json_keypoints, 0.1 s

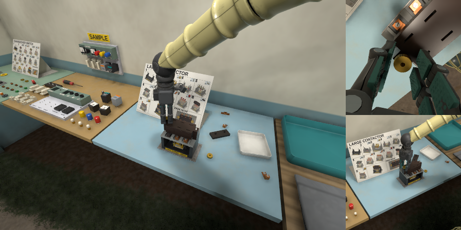R 638 208 162, 0 -1 -100, -94 -34 0, 34. Base. Camera 133 25 579, 76 23 -60, 29 -96 0
{"arm": {"points": [637.9, 209.0, 282.2, 663.5, 217.5, 162.2, 612.7, 199.2, 162.2]}, "base": [0.0, 0.0, 0.000]}

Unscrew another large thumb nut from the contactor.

{"arm": {"points": [638.2, 209.7, 282.1, 664.2, 216.8, 162.1, 612.5, 201.4, 162.1]}, "base": [0.3, 0.0, 0.000]}
